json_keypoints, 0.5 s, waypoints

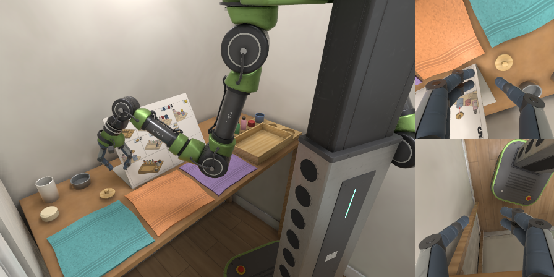R 167 -296 -12, 0 0 -100, -34 94 0, 55, tips 0 -37 146, 12 36 147, -12 36 147. L 316 605 130, 0 -1 -100, 16 99 -1, 35, tips 0 27 145, 12 -26 147, -12 -26 147. Base. Camera -519 574 677, 81 -32 -50, -38 -93 -2
{"right": {"points": [167.2, -296.2, 107.7, 180.1, -331.4, -12.4, 154.3, -260.8, -12.3], "thumb": [0.0, -36.7, 145.7], "index": [11.5, 35.6, 146.6], "middle": [-11.5, 35.6, 146.6]}, "left": {"points": [315.5, 605.8, 250.5, 320.3, 631.9, 130.2, 311.2, 577.4, 130.7], "thumb": [0.0, 26.7, 145.2], "index": [11.5, -25.8, 146.7], "middle": [-11.5, -25.6, 146.7]}, "base": [0.0, 0.0, 0.000]}

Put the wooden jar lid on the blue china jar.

{"right": {"points": [167.3, -296.3, 107.6, 180.2, -331.5, -12.4, 154.3, -260.9, -12.3], "thumb": [0.0, -37.0, 145.7], "index": [11.5, 35.6, 146.2], "middle": [-11.5, 35.6, 146.2]}, "left": {"points": [320.4, 662.4, 202.0, 320.6, 690.1, 82.0, 320.1, 634.2, 82.1], "thumb": [0.0, 27.0, 145.3], "index": [11.5, -26.2, 146.4], "middle": [-11.5, -25.9, 147.0]}, "base": [0.0, 0.1, 0.000]}
